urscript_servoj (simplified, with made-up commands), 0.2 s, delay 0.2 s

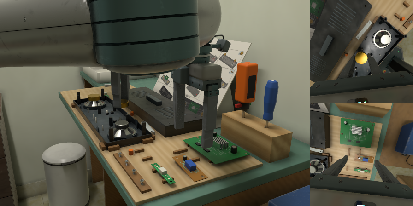R joints 104 69 -103 114 -85 89 53, 518 -415 894, 0 0 -100, -15 -99 0, 106. L joints 94 7 -91 101 94 -89 39, 513 -79 884, 0 1 -100, -82 -57 0, 45. Torso joints 606. Base. Camera 97 -878 1167, 54 78 -31, 82 -57 -1
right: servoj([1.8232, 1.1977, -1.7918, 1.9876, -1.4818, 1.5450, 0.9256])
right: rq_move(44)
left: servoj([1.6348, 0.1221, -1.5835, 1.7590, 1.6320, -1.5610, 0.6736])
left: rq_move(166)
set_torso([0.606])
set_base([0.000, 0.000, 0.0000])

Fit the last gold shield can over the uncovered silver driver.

right: servoj([1.8190, 1.1969, -1.7938, 1.9884, -1.4849, 1.5401, 0.9272])
left: servoj([1.6332, -0.0932, -1.5853, 1.6697, 1.6302, -1.5484, 0.8282])
left: rq_move(185)
set_torso([0.608])
set_base([0.000, 0.000, -0.0002])
